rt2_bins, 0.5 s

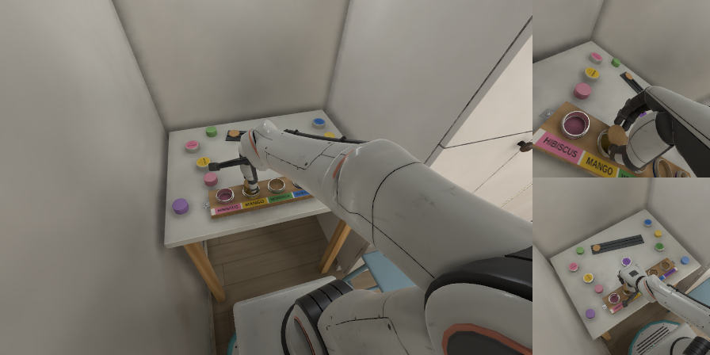R 496 61 67, 1 0 -100, 100 -6 1, 40, tips 21 35 177, 34 97 178, 9 96 177, -14 60 80, -31 60 72. Camera 16 137 622, 65 -17 -74, -25 -97 0

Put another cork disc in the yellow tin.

0 120 130 127 128 128 130 207 129 127 128 128 128 128 128 129 128 127 128 129 128 127 129
